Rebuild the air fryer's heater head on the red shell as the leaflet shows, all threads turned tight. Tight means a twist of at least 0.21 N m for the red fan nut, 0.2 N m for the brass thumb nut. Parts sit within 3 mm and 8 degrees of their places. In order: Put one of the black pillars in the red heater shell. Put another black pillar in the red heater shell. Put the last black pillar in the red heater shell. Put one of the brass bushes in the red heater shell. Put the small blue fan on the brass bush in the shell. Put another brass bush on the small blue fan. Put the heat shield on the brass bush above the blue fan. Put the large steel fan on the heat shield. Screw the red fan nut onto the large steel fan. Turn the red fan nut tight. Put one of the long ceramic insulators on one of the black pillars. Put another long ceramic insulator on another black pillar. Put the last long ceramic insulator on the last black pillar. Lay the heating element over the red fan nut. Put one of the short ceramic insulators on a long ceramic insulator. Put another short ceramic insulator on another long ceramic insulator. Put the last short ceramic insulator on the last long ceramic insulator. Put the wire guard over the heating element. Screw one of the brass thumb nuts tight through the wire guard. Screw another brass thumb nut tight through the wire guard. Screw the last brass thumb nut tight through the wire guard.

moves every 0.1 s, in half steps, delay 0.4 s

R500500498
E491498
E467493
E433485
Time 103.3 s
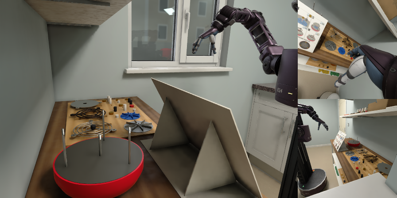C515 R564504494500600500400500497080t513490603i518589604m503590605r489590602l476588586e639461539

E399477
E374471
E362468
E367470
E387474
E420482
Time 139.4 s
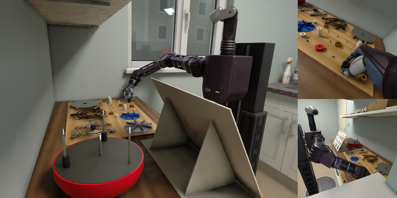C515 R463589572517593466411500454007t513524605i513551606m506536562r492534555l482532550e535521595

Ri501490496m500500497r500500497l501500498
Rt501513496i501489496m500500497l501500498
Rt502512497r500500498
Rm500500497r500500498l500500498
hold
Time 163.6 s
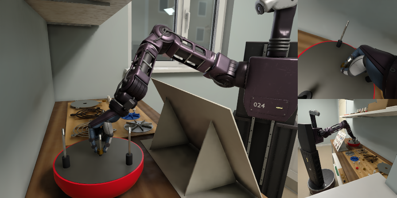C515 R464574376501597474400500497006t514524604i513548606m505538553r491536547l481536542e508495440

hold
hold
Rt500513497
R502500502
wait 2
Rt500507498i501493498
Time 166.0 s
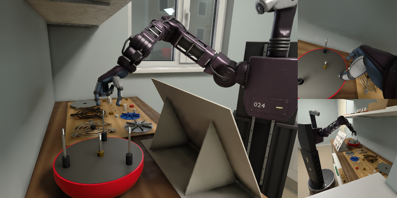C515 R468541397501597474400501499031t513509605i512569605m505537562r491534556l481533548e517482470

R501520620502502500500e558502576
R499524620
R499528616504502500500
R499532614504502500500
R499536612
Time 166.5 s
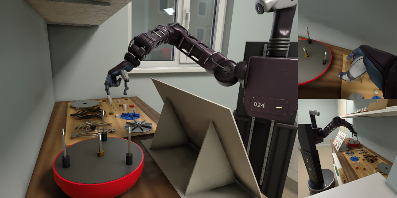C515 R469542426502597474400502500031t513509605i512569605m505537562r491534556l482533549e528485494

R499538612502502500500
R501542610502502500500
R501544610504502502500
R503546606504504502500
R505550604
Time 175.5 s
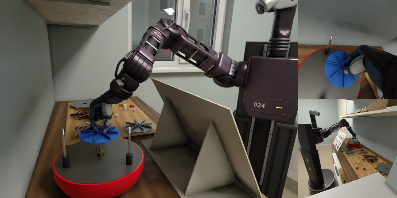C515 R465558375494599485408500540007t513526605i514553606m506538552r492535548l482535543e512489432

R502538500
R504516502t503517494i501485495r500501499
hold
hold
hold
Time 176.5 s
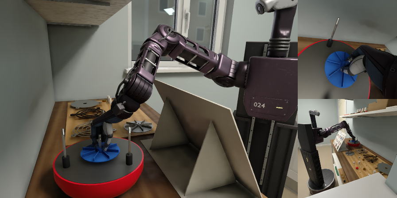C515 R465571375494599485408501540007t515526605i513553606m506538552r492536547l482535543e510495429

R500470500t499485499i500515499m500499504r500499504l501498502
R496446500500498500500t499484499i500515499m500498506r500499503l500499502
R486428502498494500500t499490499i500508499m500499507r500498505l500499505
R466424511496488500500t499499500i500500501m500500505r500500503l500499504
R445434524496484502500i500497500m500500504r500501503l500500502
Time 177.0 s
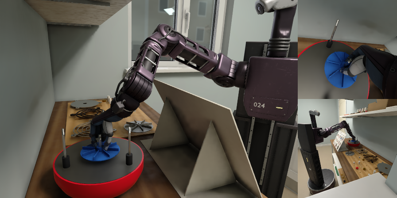C515 R465569375494599485408501540017t514519605i513561606m506538553r492536548l482535543e511494429

R431464546496480502500i500498500r500500502l500500501
R430494564496480502500i500499500l500500501
R438522582496480502500r500499502l501499502
R451536589496480502500l501500501
R465550591494478502500l501500501
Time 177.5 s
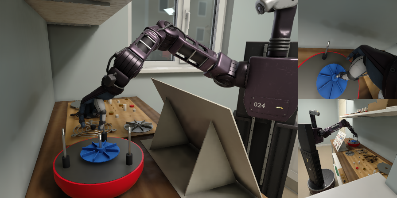C515 R453554381496598482404501528027t513511604i513567605m506536562r492535554l482533548e510491439

R475558587494480502500
R482568581496480502500
R490574570496478502500
R497570550496480502500
R503554530496484500500
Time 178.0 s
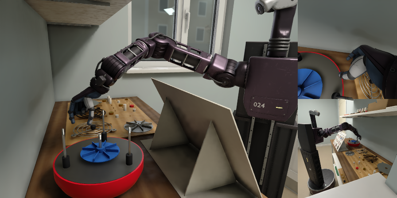C515 R443563400498597477401501513027t513511604i513567605m506536562r492534555l483533550e505502461

R504528512498490500500
hold
R502500500
hold
hold
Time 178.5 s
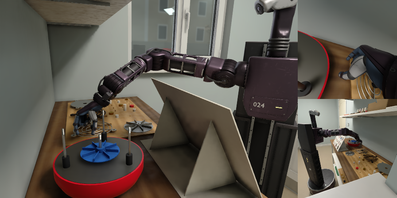C515 R442578411501597474400500498027t513511604i513567605m506536562r492534555l483533550e505515474

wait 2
B498497494
B494493482
B490487469
B485482456
B482478446
B478474435
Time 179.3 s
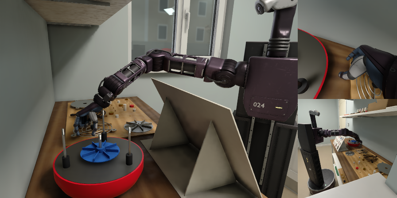C515 R441578415500597475400500500027t513511604i513567605m506536562r492534555l483533550e505515478

B476472428
B473469422
B472468418
B471467418
B472469420
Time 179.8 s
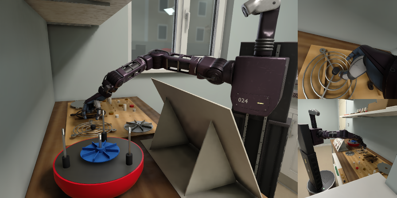C515 R433578466495597475402500519027t513511604i513567605m506536562r492534555l483533550e509515514

B474470423
B476472427
B478475436
B481478446
B486483457
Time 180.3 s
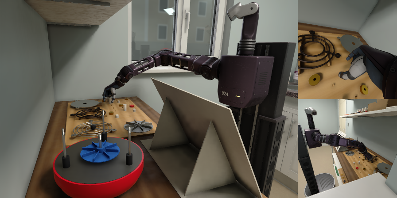C515 R441578540488597477411500546027t513511604i513567605m506536562r492534555l483533550e527515564

B490488469
B494493482
hold
hold
hold
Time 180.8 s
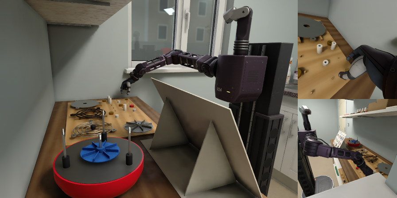C515 R457578584484597479421500562027t513511604i513567605m506536562r492534555l483533550e546515592

hold
hold
R501516501t500505500i500495500
R499536501
R497548503t500505500i500495500
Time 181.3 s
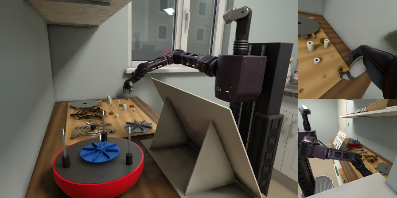C515 R458578586484597480422500562027t513511604i513567605m506536562r492534555l483533550e547515594

R499546501t500504500i500494500
R500538500t500504500i500494500
R501528499t500504500i500494500
R501514499t500504500i500494500
Rt500504500i501494500
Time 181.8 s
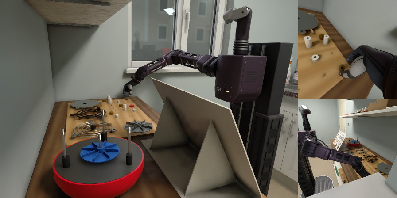C515 R457586587484597480422500562019t513517604i513560606m506536562r492534555l483533550e543515592

Rt500504500i501494500
Rt500504500i501494500
Rt499505500
Rt500504499i500495498
Rt500509497i501491496m500500498r500500498l500500498
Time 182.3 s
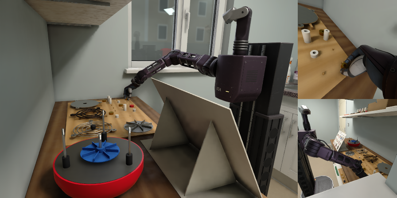C515 R457590587484597480422500562009t513523605i513551606m506536562r492534555l483533550e542516590

R501496499t501513496i502487495m500500497
R501486499i502489496r500500497l500500498
R502470496i502488496m500500497l500500498
R502452493501502501500r500500498
R500436479500506500500m500500497r500500498l501500498
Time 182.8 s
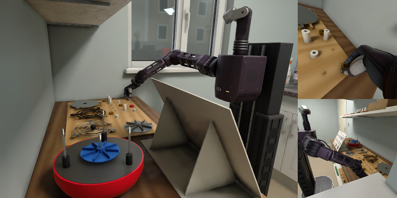C515 R457590587484597480422500562006t513524604i513549605m506536560r492534554l482533548e542516591

R497422460500510500500
R497414439500514500500t501513496m500500497r500500498l500501498
R497412428500518500500
R499410423500520500500m500500498r500500498l500500498
R500410422500522500500
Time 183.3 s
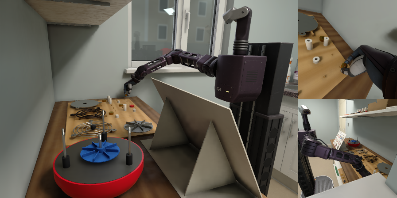C515 R457578584483597480424500565006t513524604i513549605m506536556r492534551l483533546e544512592

R505410424500524500500m500501499r499501498l500501499
R507412424500524500500
R508424431500522500500
R506446444500518500500
R504470462499512499500
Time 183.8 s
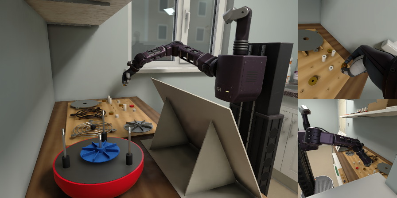C515 R456556566480597484437500577006t513525604i513549606m506537554r492534548l482534543e540498584

R502486482499506499500
hold
hold
hold
hold
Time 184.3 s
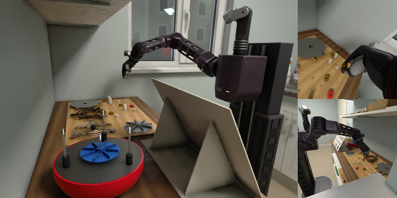C515 R457545555478597486448500585006t513525604i513549606m506537553r491535548l482535543e537488574

B501501506
B503502515
B505504527
R499500496 B507505537
B509507548
B511508557
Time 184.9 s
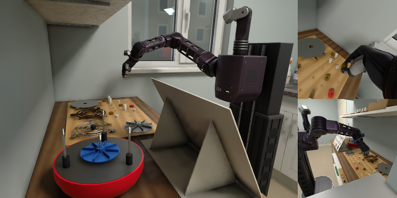C515 R457545553478597486447501585006t513525604i513549606m506537553r491535548l482535543e535488573

B513509566
B514510572
B515511578
B515512582
B515512584
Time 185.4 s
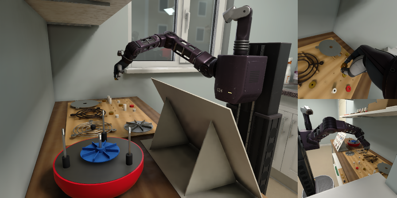C515 R446545517481597482432500574006t513525604i513549606m506537553r491535548l482535543e521488552

B516513585
B516513585
B515512581
B514511578
B514510573
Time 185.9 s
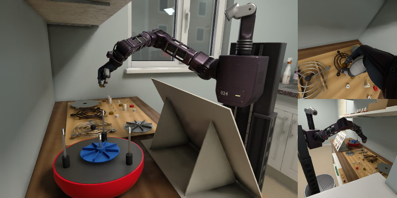C515 R442545464486597478416500554006t513525604i513549606m506537553r491535548l482535543e505488513

B513509566
B511508558
B509507548
B507506539
B506504528
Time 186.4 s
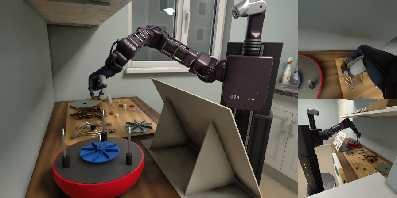C515 R454545409493597475404500528006t513525604i513549606m506537553r491535548l482535543e500488473

B503502516
hold
hold
hold
hold
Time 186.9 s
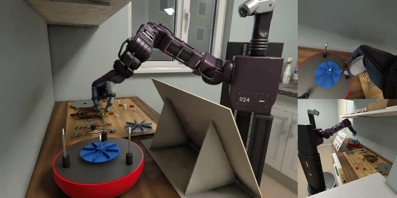C515 R466545381497597474401500514006t513525604i513549606m506537553r491535548l482535543e502488455

hold
hold
hold
R499506484
R495516469498500502500
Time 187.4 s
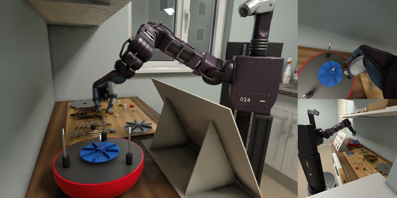C515 R466545381497597474401500514006t513525604i513549606m506537553r491535548l482535543e502488455

R495536467
R497550479
R499554494500500502500
R498546502
R497530504
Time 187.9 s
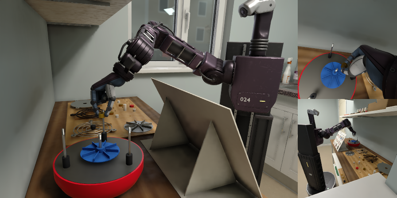C515 R465548376496596474401500514006t513525604i513549606m506537553r491535548l482535543e503489450

R497518504
R500516502
R504522503
R504536501
R504548501
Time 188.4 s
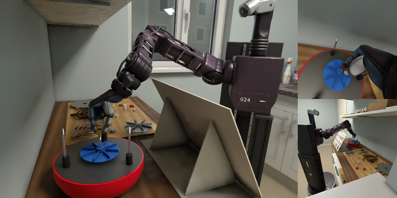C515 R464558376496596473401499514006t513525604i513549606m506537553r491535548l482535543e501493447

R502542500
R502528500
hold
R504502501
hold
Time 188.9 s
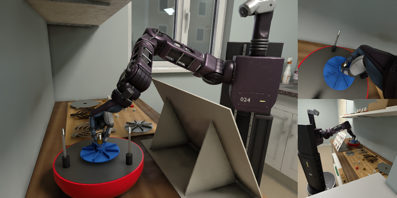C515 R464567376496596474401499514006t513525604i513549606m506537553r491535548l482535543e501496445

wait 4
R502500500
hold
hold
Rt501506499i501494498
R502498500t500501500i500499500
Rt500498500i500502500
R502494500t500496500i500504500
